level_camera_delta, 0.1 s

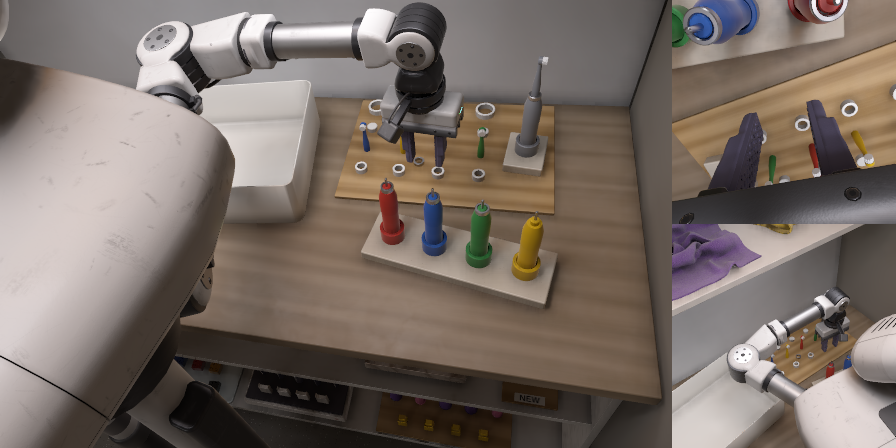R 44 638 621, 2 100 4, -93 1 36, 36. Base. Camera 800, -12 78 61, 99 16 0

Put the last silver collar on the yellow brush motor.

R498515549499497500500 B500500500
